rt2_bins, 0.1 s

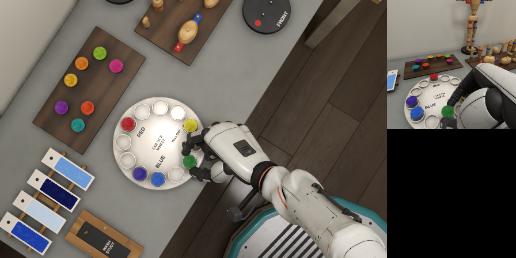R 579 -25 59, 25 50 -83, 91 -42 2, 12, tips 21 43 176, 22 89 178, 9 64 89, -15 61 79, -31 59 72. Base. Camera 559 -19 1357, 5 -4 -100, -72 -70 0

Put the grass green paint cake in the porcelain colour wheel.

0 129 128 123 128 128 128 255 128 128 128 128 128 128 128 128 129 128 128 129 128 128 129 128 128 128
